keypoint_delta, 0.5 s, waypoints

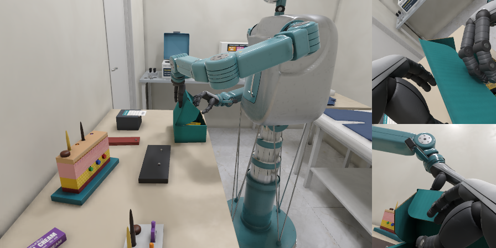R 78 351 1080, -47 44 -77, -64 -76 -4, 33, tips 15 22 124, 21 71 125, 4 70 125. L -23 324 1078, 0 100 0, 15 0 -99, 70, tips 14 -4 124, 21 -90 125, 5 -89 125. Base. Camera 1293, 1 37 93, 100 -3 0

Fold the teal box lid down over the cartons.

R509535492471497514484499515t500501500i501500500m500500500 L514514501499501504501501495t502500499i501500500m500500500 B500500500
